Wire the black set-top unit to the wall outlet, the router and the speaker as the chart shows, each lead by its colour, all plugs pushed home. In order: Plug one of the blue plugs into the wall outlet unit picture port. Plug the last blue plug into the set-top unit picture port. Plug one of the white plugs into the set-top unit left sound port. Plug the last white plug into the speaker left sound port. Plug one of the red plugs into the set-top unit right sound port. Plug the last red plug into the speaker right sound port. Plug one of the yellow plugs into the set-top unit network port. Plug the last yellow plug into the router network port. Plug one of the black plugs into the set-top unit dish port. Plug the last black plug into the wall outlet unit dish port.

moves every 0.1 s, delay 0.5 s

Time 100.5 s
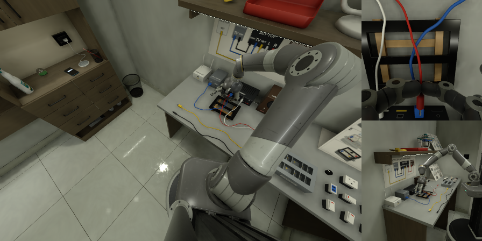C559 R588667395498600501426498568000t500487658i530601674m500508660r470601674e585547309

R520520499500498502500
R511523505
R507520506
R503512504
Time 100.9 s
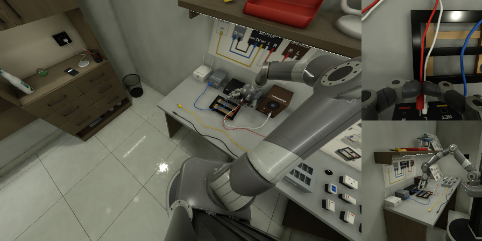C559 R611669383489599504424489564000t500487658i530601674m500508660r470601674e597548299

hold
hold
hold
R501500502
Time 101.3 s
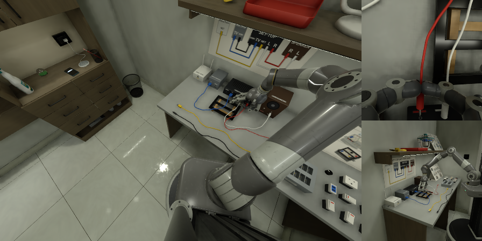C559 R616678385487599503424488563000t500487658i530601674m500508660r470601674e603556302

R502500505
R502500506501500500500
R502500506
R502500504
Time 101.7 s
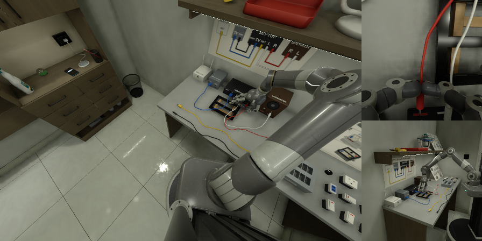C559 R616679385487599503424488563000t500487658i530601674m500508660r470601674e603556302

R502500504
R503500503
R503499503
R502498502
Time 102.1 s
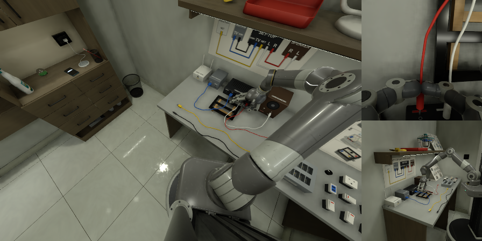C559 R617679387487599504424487563000t500487658i530601674m500508660r470601674e604557304

R502495502
R503494502
R503494502
hold
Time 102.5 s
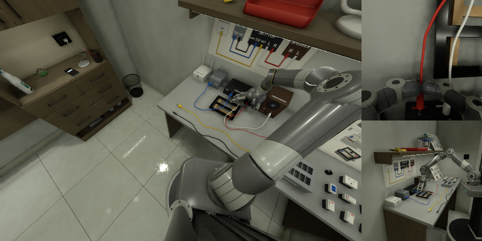C559 R618679389487599504424487563000t500487658i530601674m500508660r470601674e604558305

hold
R502499501
hold
hold
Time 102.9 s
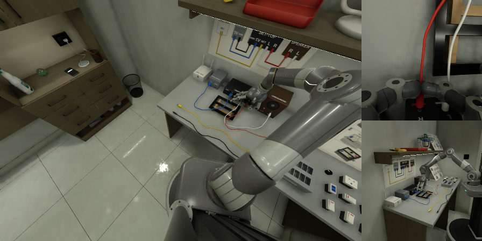C559 R618677389487599504424487563000t500487658i530601674m500509660r470601674e604558304

R502499502501499499500
R503499503501498499500
R504498504501498499500
R504499504501498499500
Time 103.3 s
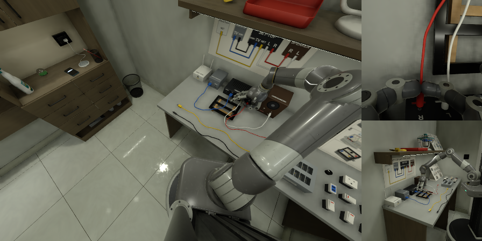C559 R618677389487599504424487563000t500487658i530601674m500509660r470601674e604558304

R504498504501497499500
R504498505501497499500
R504499505502497499500
R505499506
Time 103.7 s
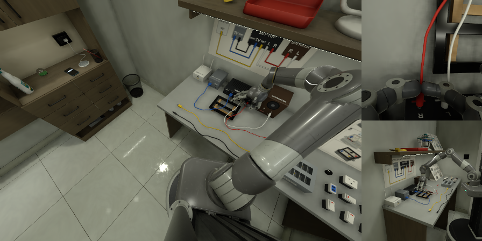C559 R619677390488599504422488562000t500487658i530601674m500509660r470601674e604558304

R506498506502498499500
R506498507502497498500
R505498506501497498500
R505497506501497499500
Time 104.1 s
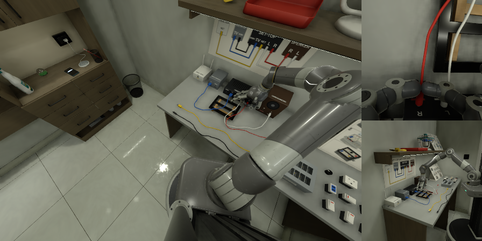C559 R619677390488599505420488558000t500486658i530601674m500509660r470601674e604558305

hold
hold
R502498503
R500499499
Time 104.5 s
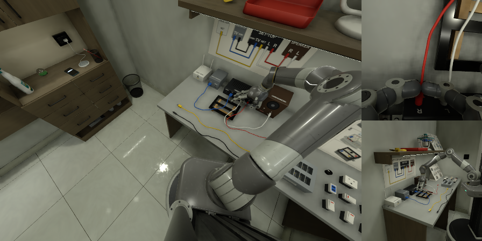C559 R620677391489599506418488555000t500486658i530601674m500509660r470601674e604559305

R499499499t500501498i500506496m500498498r500506496
R499499499t500496499i500515491m500505499r500515491
Rt500493500i500516489m500509500r500516489
Ri500515489m500509501r500514489
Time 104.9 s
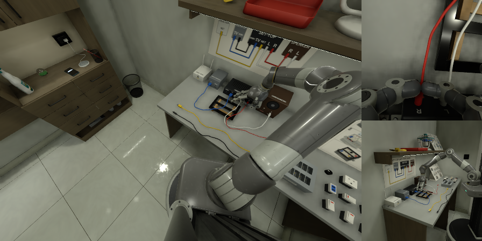C559 R620677391489599506417488554000t500486658i530601674m500509660r470601674e604558304

Rt500496500i500505495r500509492
Ri500505495r500511490
Ri500506495
R500499499r500505496
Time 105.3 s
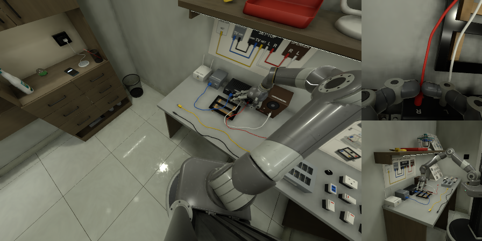C559 R620676391490599507417488554010t500482658i530616665m500515660r470615665e604558304

R498491498500502500500r500505496
R496483495500505500500t500496500m500504499r500504496
R491478489500511499500r500502498
R489479484500517499500m500503500r500502498
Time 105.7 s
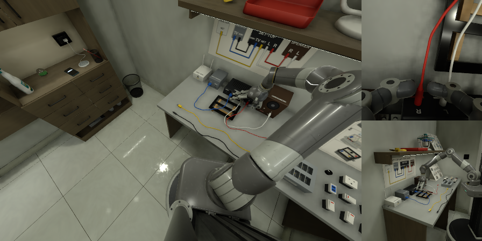C559 R620676390490599507417488554016t500480658i530623658m500518660r470621660e604558304

R489481477499522500500
R493484471499526500500
R498490466499527500500
R502496462498526500500
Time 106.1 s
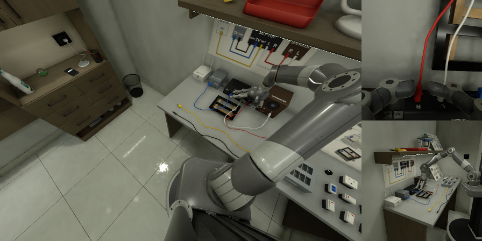C559 R617669387492599508424488564022t500477658i530625657m500522660r470622659e600552300

R507499461498526500500
R511499462498526500500
R513499463498526500500
R517500465498526500500e492492485
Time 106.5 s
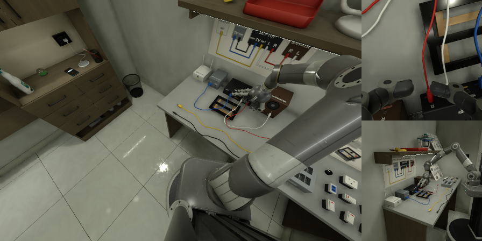C559 R615663374496599510455489589023t500476658i530625657m500522660r470622659e591540292

R521501466499526500500
R524502467499526501500
R528502468498526501500
R533505467498527501500
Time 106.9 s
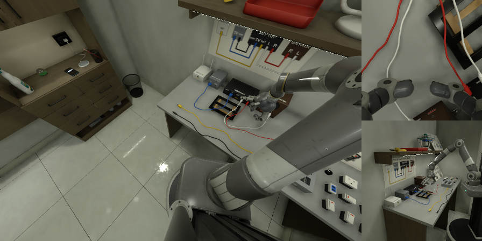C559 R619663359499600509489491599023t500476658i530625657m500522660r470622659e583533284

R538507467498527500500
R541508468498525500500
R540508472499523500500
R535507475499520501500
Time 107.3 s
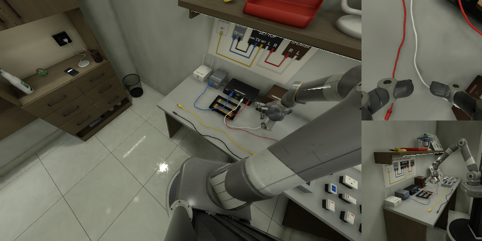C559 R630664344502600507530493595023t500476658i530625657m500522660r470622659e582531279

R527505481499515500500
R519504487500511500500
R510502493500506499500
hold
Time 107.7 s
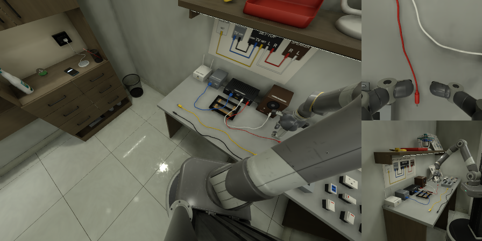C559 R649667328503600504567496574023t500476658i530625657m500522660r470622659e588534278

hold
hold
hold
R500508499500501500500
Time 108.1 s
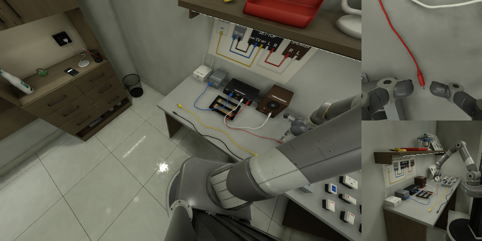C559 R656669323503600503577496564023t500476658i530625657m500522660r470622659e592536278

R499517499500502501500
R499522499499502501500
R499522499
R498520500500501500500
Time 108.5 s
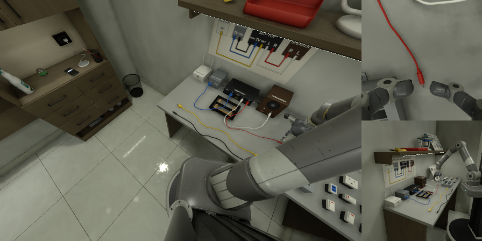C559 R656669323503600503577496564023t500476658i530625657m500522660r470622659e592536278

R499517500
R500513500
R500508500
R500504500
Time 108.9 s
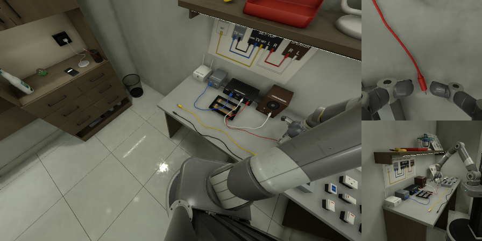C559 R656678323502600502579497562023t500476658i530625657m500522660r470623659e596539281

hold
hold
Rt500505500m500496500r500502498
Rt500506500m500495500
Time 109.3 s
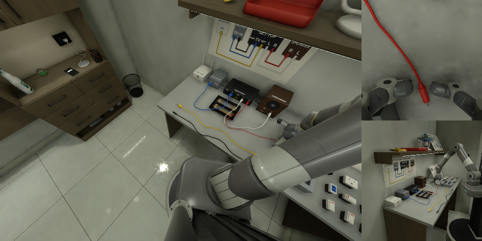C559 R655684323502600502579497561023t500476658i530625657m500522660r470623659e599542282

Rm500495500
Rt500504500m500495500
Rm500495500
Rt500503500m500495500
Rt500503500m500495500
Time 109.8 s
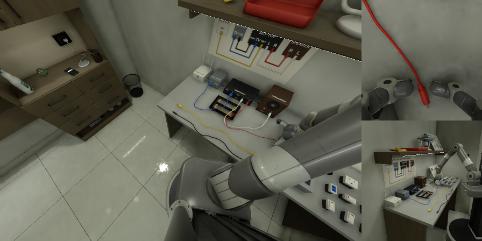C559 R655684323502600502579497561019t500478658i530625657m500520660r470622659e599542283

Rt500504500m500495500
Rt500501500m500495500
Rt500500499i500499501m500498499r500502498
Ri500496504m500499498r500499500
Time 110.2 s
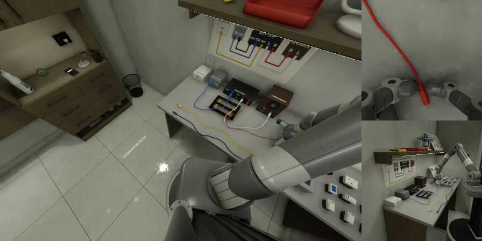C559 R655684323502600502579497561009t500482658i530625657m500514660r470622660e599542283

Rt500503499i500494505m500498499r500498502
Ri500494505m500498499r500498501
Ri500495504
Rt500501500i500495504m500497499r500501499
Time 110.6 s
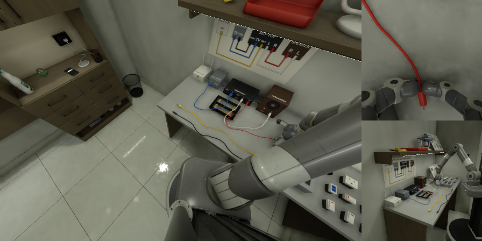C559 R655684323502600502579497561001t500484658i530625657m500509660r470621660e599542283

R500499500i500495503r500503498
R500496500
R500493500t500502499i500497502m500496498r500503498
R500490500i500497502r500501499
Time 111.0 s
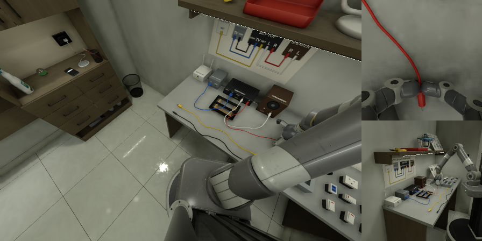C559 R655684323502600502579497561000t500486657i530618662m500509660r470614666e599542283

R500488500i500496503
R500482500r500499500
R500476500i500498502r500497502e490490491
R500476500i500498501r500495503
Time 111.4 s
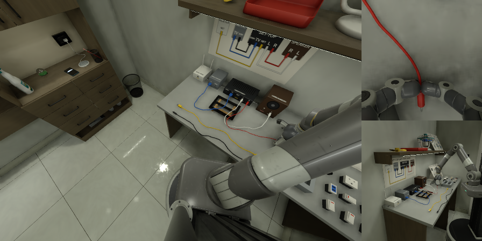C559 R655682323502600502579497561000t500486658i530613666m500508660r470616664e598541282

R500480500r500494504
R500488500m500496498r500494504
Ri500499501r500495503
Ri500498501
